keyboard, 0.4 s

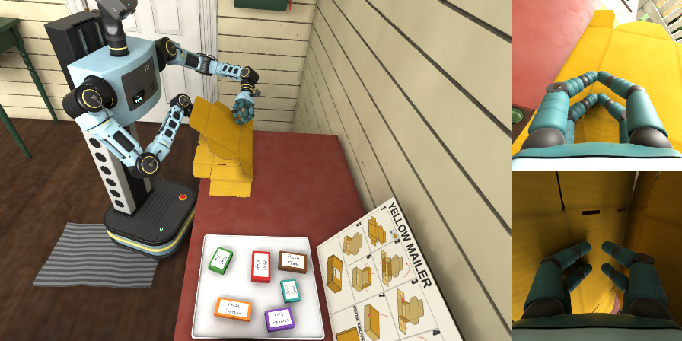R -95 788 1040, 76 66 1, 66 -76 0, 14, tips 19 -16 131, 19 15 131, -19 15 131, -19 -15 131. L -5 730 1062, -11 57 -82, -78 -55 -28, 0, tips 19 7 130, 19 -6 130, -19 -6 130, -19 7 130. Base. Camera 1594, 5 69 72, 100 -8 0

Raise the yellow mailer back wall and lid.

R> thumb 0 20 -2 index 0 -7 -2 middle 0 -7 -2 ring 0 29 -3 L> d38 r31 w24 q8 j15
